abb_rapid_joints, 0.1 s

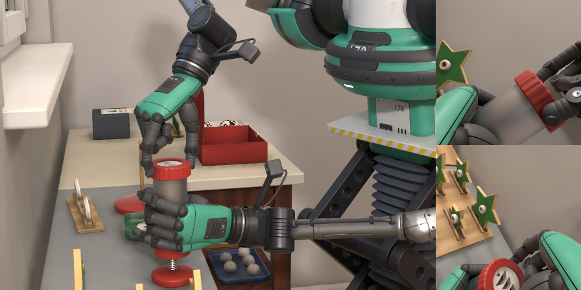R joints 121 32 -120 118 60 -59 88, 486 -36 188, 0 0 -100, 99 15 0, 36, tips 20 13 125, 13 83 125, 6 45 63, -10 43 56, -22 42 51. L joints 24 19 -63 88 85 44 30, 513 -70 128, 54 -82 19, -82 -56 -10, 5, tips 22 -26 126, 24 -56 122, 6 -37 103, -10 -35 100, -28 -75 110. Torso joints 240. Camera 967 813 453, -54 -81 -24, -83 56 -1
T_ROB_R: MoveAbsJ [121.4,32.3,-120.3,117.6,60.4,-58.7,88.4], vmax, fine, tool0;
T_ROB_R: g_MoveTo 36.4;
T_ROB_R: Set_thumb [20.2,12.7,124.5];
T_ROB_R: Set_index [12.7,83.5,124.6];
T_ROB_R: Set_middle [6.3,44.8,63.1];
T_ROB_R: Set_ring [-10.3,42.6,55.7];
T_ROB_R: Set_little [-21.8,41.9,50.7];
T_ROB_L: MoveAbsJ [24.4,19.1,-62.8,88.3,84.8,43.9,30.5], vmax, fine, tool0;
T_ROB_L: g_MoveTo 5.1;
T_ROB_L: Set_thumb [21.7,-26.0,125.6];
T_ROB_L: Set_index [24.5,-55.7,121.8];
T_ROB_L: Set_middle [5.9,-36.6,102.6];
T_ROB_L: Set_ring [-9.6,-34.9,99.8];
T_ROB_L: Set_little [-27.9,-75.2,109.6];
Set_torso [239.9];

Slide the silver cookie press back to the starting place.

T_ROB_R: MoveAbsJ [120.7,27.0,-119.1,115.5,62.5,-69.3,102.4], vmax, fine, tool0;
T_ROB_R: g_MoveTo 21.4;
T_ROB_R: Set_thumb [18.6,55.7,111.6];
T_ROB_R: Set_index [20.7,36.4,109.6];
T_ROB_R: Set_middle [6.3,44.3,63.5];
T_ROB_R: Set_ring [-10.4,42.9,55.3];
T_ROB_R: Set_little [-21.4,41.9,50.8];
T_ROB_L: MoveAbsJ [24.3,19.3,-62.6,88.6,85.3,43.6,30.0], vmax, fine, tool0;
T_ROB_L: g_MoveTo 0.0;
T_ROB_L: Set_thumb [21.5,-42.2,123.0];
T_ROB_L: Set_index [22.0,-46.8,118.6];
T_ROB_L: Set_middle [6.9,-31.5,94.3];
T_ROB_L: Set_ring [-8.7,-28.8,92.0];
T_ROB_L: Set_little [-27.8,-75.0,109.6];
